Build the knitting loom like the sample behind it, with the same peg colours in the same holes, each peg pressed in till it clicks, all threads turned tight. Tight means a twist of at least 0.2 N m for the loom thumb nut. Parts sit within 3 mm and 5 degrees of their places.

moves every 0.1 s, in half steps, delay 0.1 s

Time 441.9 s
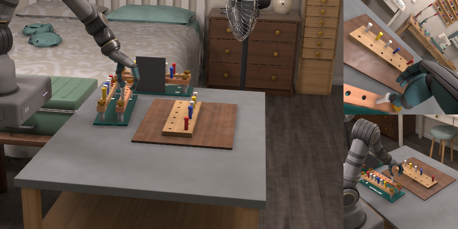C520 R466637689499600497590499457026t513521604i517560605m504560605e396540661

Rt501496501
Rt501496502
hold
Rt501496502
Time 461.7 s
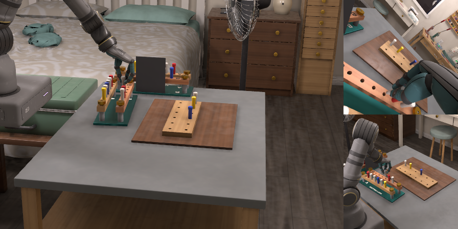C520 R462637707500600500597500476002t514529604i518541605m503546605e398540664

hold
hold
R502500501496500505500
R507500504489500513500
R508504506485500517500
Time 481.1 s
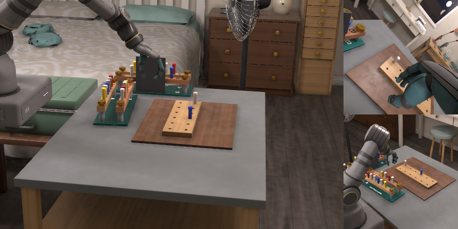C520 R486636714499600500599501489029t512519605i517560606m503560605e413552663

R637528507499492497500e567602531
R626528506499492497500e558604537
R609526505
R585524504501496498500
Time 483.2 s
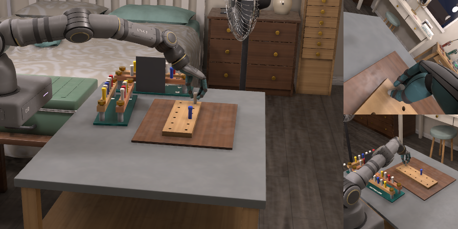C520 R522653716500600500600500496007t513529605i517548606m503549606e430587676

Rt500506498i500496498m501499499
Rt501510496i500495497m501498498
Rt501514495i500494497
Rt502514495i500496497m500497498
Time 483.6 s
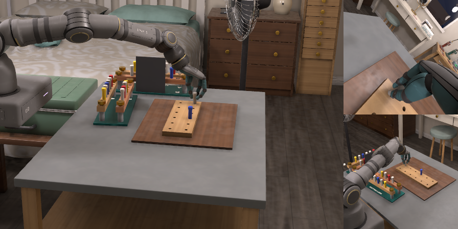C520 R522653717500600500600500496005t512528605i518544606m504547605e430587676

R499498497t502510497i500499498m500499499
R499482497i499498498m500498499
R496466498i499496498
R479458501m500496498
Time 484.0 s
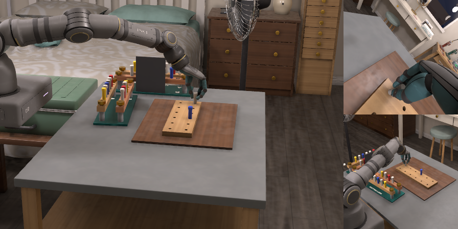C520 R522653716500600500600500496004t513531604i518546605m503549605e430586676

R456460503
R424464505e476416455
R396468507i499494498e465402454
R376470508t501509497e456398458
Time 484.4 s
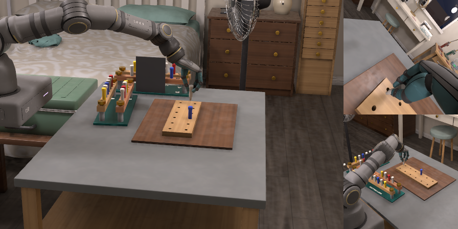C520 R516646717500600500600500496004t513531604i518546605m503549605e428577672

R367472508t501510497i499493498m501495499e446400469
R362474508i500493497m501495498e441406480
R364476509e436414489
R364476509e434420494
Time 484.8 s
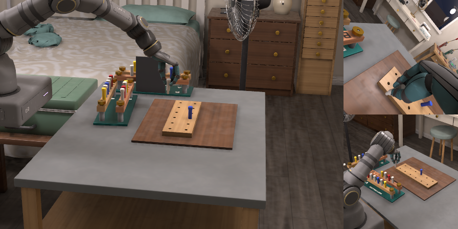C520 R496642719501600500600499496003t513531604i517545606m504549606e420561666

R369478509e434430499
R383482507
R403486506
R426492506
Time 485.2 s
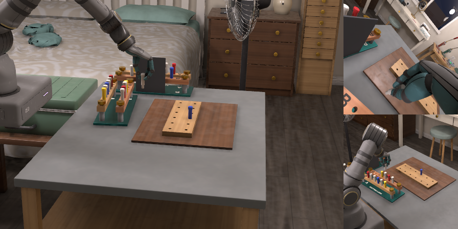C520 R475638721501600500600499496003t513531604i518544605m504548605e409548665

R447496503
R466500501
R480502499
R491502500
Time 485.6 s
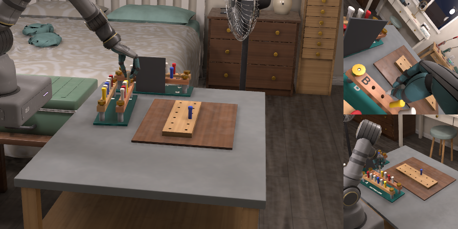C520 R464637722500600500600500496003t513531604i518544605m504548605e404544667

hold
hold
hold
R501500498498502499500
R502500501492502498500i499496498
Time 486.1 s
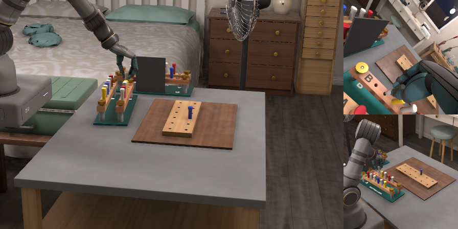C520 R463638722500600500600500496003t513531604i518544605m504548605e403543667

R503502504485500499500
R503506504485500499500
R502508501
R500510500
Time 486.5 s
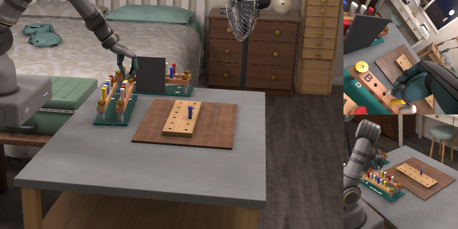C520 R463638722500600494600499495003t513531604i518545605m504549605e405545669

R500510500
R501512498
R501512498
R499512497
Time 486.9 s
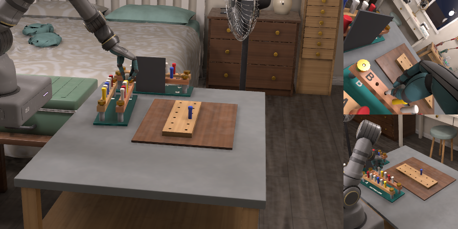C520 R463640722501600492600499495003t514531604i518545605m504549605e406546670

R499510497
hold
R501504498
hold
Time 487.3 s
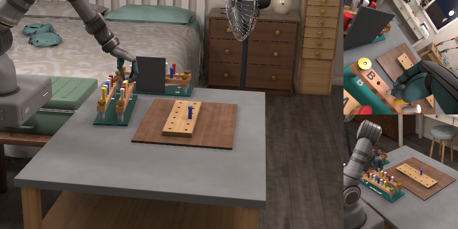C520 R463641722501600492600499495003t514531604i518545605m504548605e407546670

hold
R499508502
R496512503
R496516503
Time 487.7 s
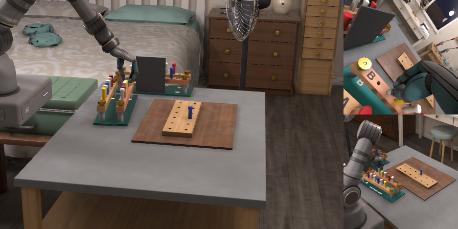C520 R463642722501600492600499495003t514531604i518545605m504548605e407546670

R498516499i499495499m500494498
hold
hold
hold
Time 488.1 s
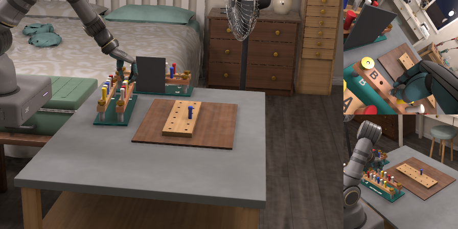C520 R463643723501600492600499495002t514531604i517545605m504548605e408547671

R501508498t500508497i500497498m500496498
R501506498t500503499i500499499m500499499
R501504498t500499500i500501500m500501500
R499502497t500499500i500502500m500502500
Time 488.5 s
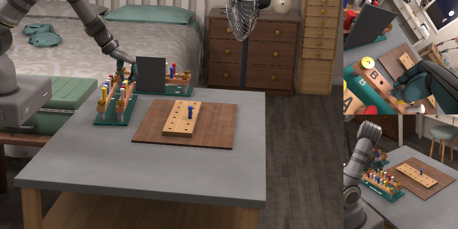C520 R463643723501600492600499495003t514531604i517545605m503548604e408547671

R499500497t500498500i500503500m500502500
R499496497t500498500i500503500m500502500
R501494498t500494500i500508501m500506501
R501494498t499490500i500515500m501512500
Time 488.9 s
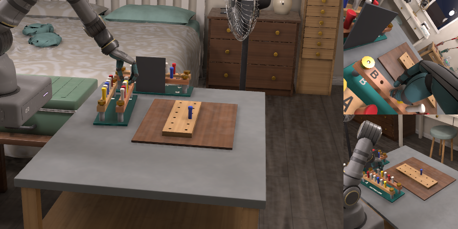C520 R463643723501600492600499495008t514528604i517548605m503551605e408547671

R501494498i500512500
R501492498i500507500m500505500
R501486498
R501476498
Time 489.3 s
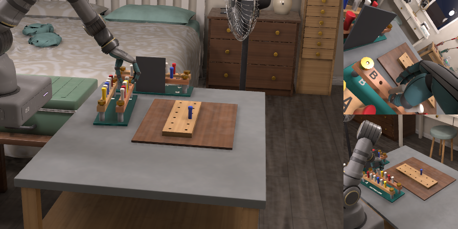C520 R463642723501600492600499495029t513519604i518560605m504561605e408547670

R501464498i500499500m500499500e483486489
R501454498e479484488
R511460496
R521470493
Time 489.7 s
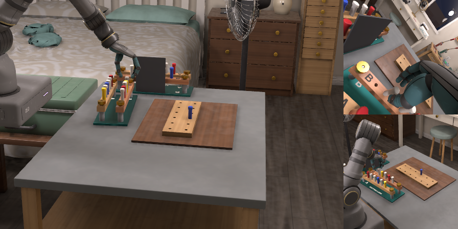C520 R463637723501600492600499495028t513519604i518560605m503560605e405545669

R531488491
R531500491
R523510494
R513512495
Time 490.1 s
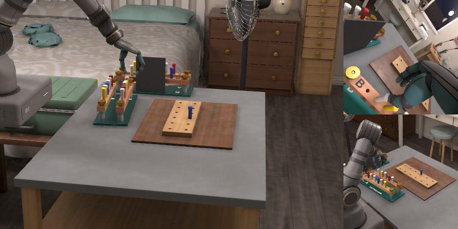C520 R467635722500600492600499495028t513519604i518559605m503560605e405545668

R504512497
R497510496
R497512496
R497516496
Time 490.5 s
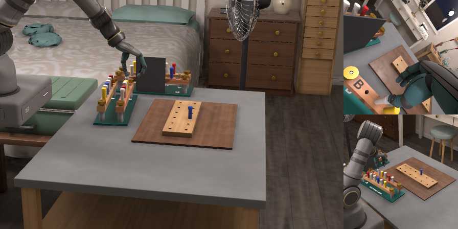C520 R468636721501600492600499495028t513519604i518559605m503560605e407546668

R499526497
R500532496
R502528496
hold
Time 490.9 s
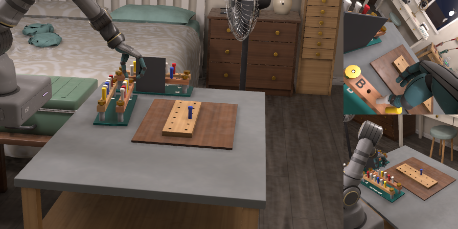C520 R468638722501600492600499495027t512520604i518559605m503560605e408547668

Rt501499501
hold
Rt502498502
hold
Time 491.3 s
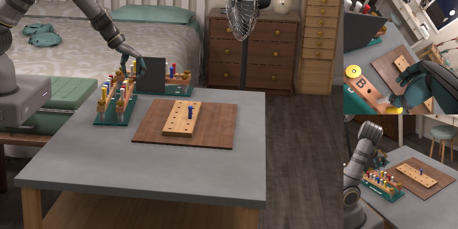C520 R468638722500600493600500496027t512521603i518559605m503560605e408547668

R501514494t502497502
R501498494
R504484491499500497500t502496502
R510474489
R525474477
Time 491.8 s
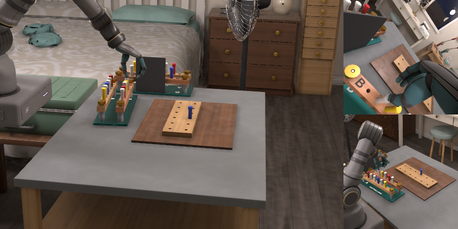C520 R468637721500600492600500495028t513519605i518559605m503560605e407546668

R544484459503502499500t499501499
R570498439503504499500
R589510423504506500500t499502499e527524462
R598516414504506500500e534534459
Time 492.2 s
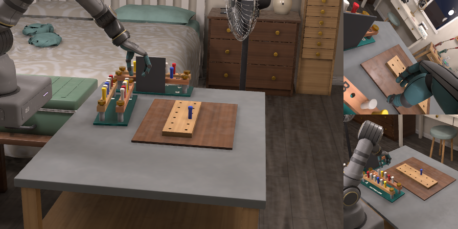C520 R474634716500600493600499495029t513518605i518559605m503560605e406546666

R601520412504506500500e536540458
R602520410505506498500e537544460
R602522410505506498500
R602524410505506498500
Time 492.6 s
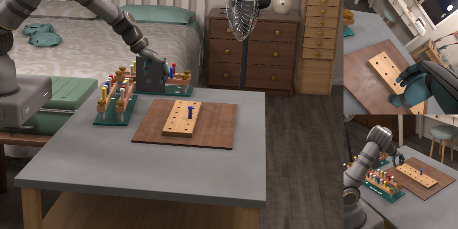C520 R490637702500600495600500491028t513519605i518559605m503560605e412552659

R600524411504506500500
R592524418504506500500
R579522430504506500500
R562518446
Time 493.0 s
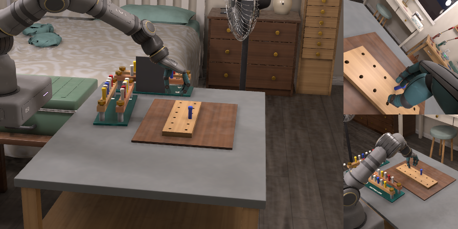C520 R507641688499600498599500488028t513519605i518559605m503560605e419561654

R546516460
R529512472501502498500
R517510484
R509506491
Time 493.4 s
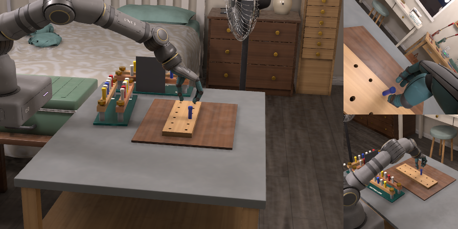C520 R516644680500600500599500486028t513519605i518559605m503560605e422568652

hold
hold
R500500500
hold
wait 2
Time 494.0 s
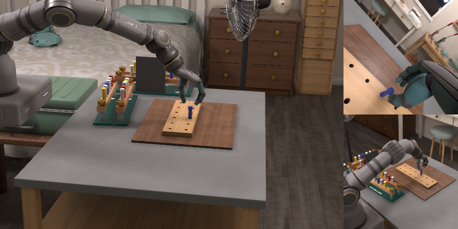C520 R517645679500600500599500485028t513519605i518559605m503560605e423570652

R499512502t500504500i500497500m500497500
R499524502t500506500i500495500m500495500e505514498
R499536502i500495500
R500542500t500505500i500495500m500495500
R500534500t500505500i500495500m500495500
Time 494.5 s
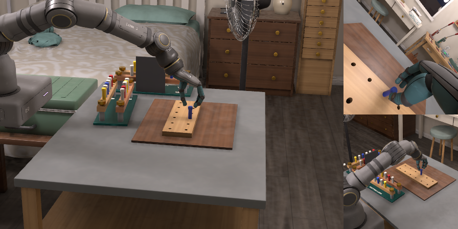C520 R517648680500600500599500485020t513524605i517555605m503556605e424571652

R498526499t500505500i500495500m500495500
Rt500505500i500495500m500495500
Rt500505500i500495500m500495500
Rt500506500i500494500m500495500
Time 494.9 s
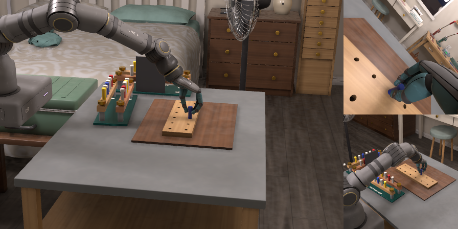C520 R517653680500600500599500486009t513529605i517550605m503550605e425573652

R500500500t500502499i500498499m500499499
Rt500506497i500497498
Rt501511495i500495497m500498498
Rt501512496i500494498m500497499
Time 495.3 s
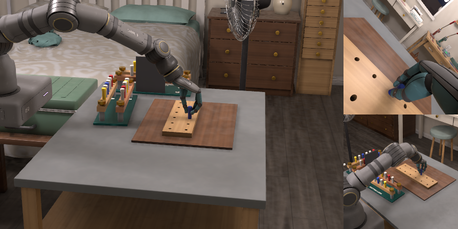C520 R517653680500600500599500485006t513530605i518548605m503549605e425573653

R501496498m500496499
R499478497t500506499i499495499m500497499
R498454499t500506498i499495498
R494420504
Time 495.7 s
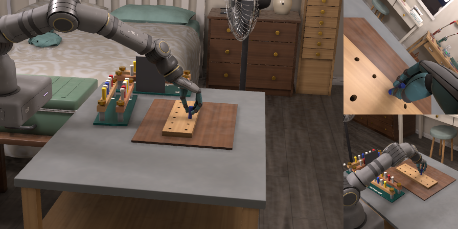C520 R517653680500600500599500485004t513532604i518547605m503549605e425573653

R486400511500498500500
R472400524e468446493
R456416541500496500500
R436446558500496500500
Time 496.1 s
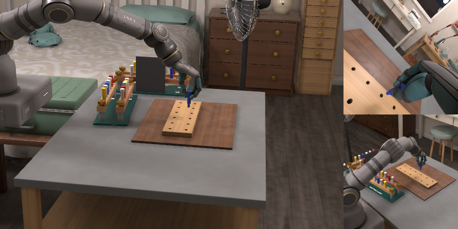C520 R515639681500600500599500486004t513531604i518547605m503549605e421566652

R419470574500496500500
R407488586500496500500
R400496591502496501500
R399500593501494503500t501508497m501496498e466456532
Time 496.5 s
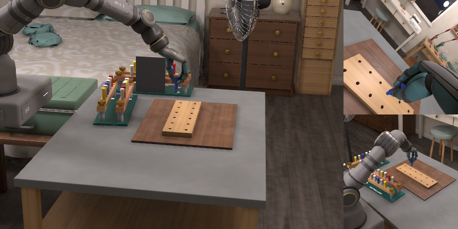C520 R503632692501600500599499488004t513531604i518547605m503549605e414556654

R399500593t501509497i499495498e469462532
R399500593499496502500e472468535
R399498593500496500500e473470538
R399500593500496500500
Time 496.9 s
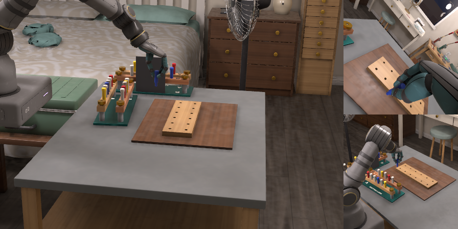C520 R487632708500600500600500491004t513532604i517547605m504549605e409549660

R401500587500496500500
R413508578500496500500
R428514565500496500500t501510497i500494498
R450522547
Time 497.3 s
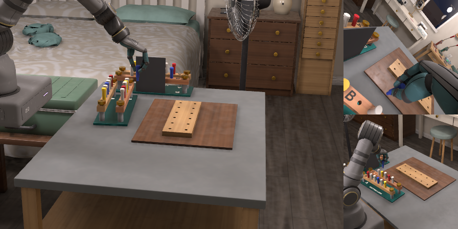C520 R470632723501600500600499493004t513532604i517547605m504549605e405545667

R468526529501498503500
R485526513m500495498
R494518504
hold
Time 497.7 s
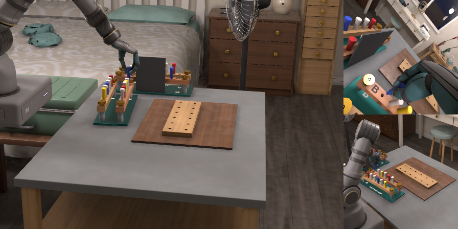C520 R464636729500600500600500494004t513532604i518547605m503549605e406546670

hold
R501500498
R501500498
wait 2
R501500498499500497500
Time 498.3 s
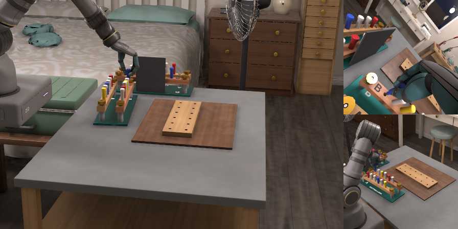C520 R463637730500600500600500495003t513532604i518547605m503549605e407546671

R501500498496500494500
R501502498
R499506497498500495500
R499510497
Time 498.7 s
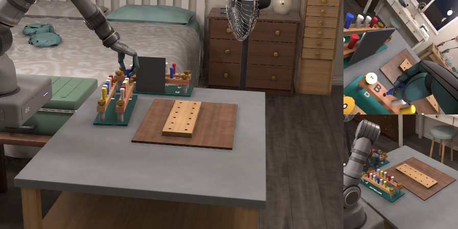C520 R464638730502600499600498495003t513532604i518547605m503549605e407546672

R499512497
R500512500
R500512500
R501512498
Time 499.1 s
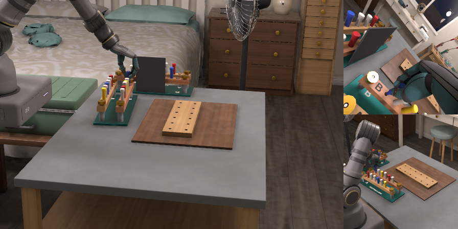C520 R463640730503600499600496495003t513532604i518547605m503549605e407547672

R501512498
R501510498
hold
hold
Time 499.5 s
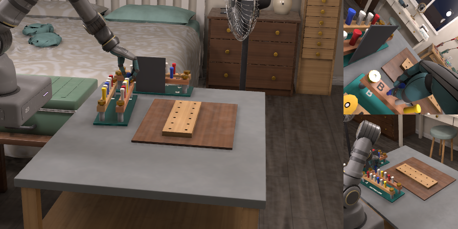C520 R464641730504600499600496495003t513532604i518547605m503549605e408548673

hold
R499508497
R499512497
R496516498
R498518499
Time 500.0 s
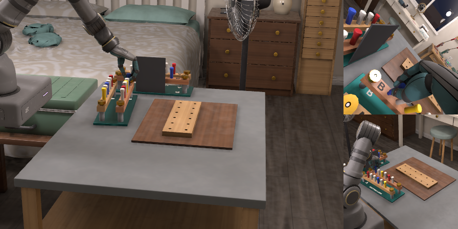C520 R463642730504600499600496495003t513532604i518547605m503549605e409548673

hold
hold
R500510496499500502500
hold
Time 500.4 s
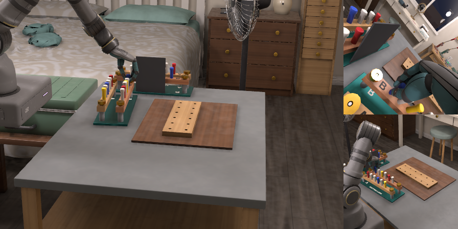C520 R463643730504600499600496495003t513532604i518547605m503548605e409548673

hold
hold
R499506497t501505498i500497499m500498499
Rt499500500i500501500m500499500
R501504498t500499500m500501500
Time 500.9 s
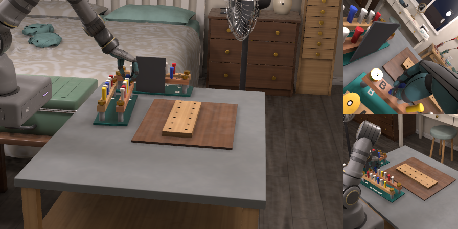C520 R463643730504600498600496495003t513532604i518547605m503548604e409548673

R501502498t500498500i500502500m500502500
R501498498t500498500i500502500m500503500
R499496497t500497500i500503500m500503500e503500495
R499494497t500491500i500509500m500509500
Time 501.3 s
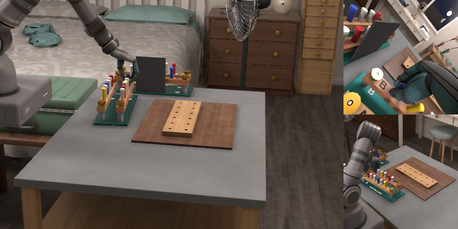C520 R463643730503600498600497495008t513529604i518549605m503551605e409549673

R501494498t500490500i500510500
R501494498
R501492498
R501486498
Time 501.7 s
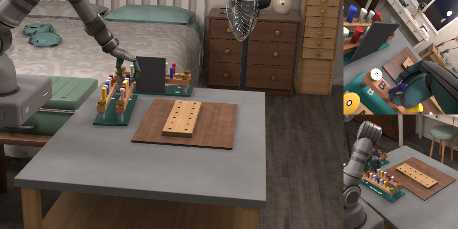C520 R463643730503600498600497495026t513520604i518559605m503559605e410548672

R500476500
R500464500
R501454498
R511458496
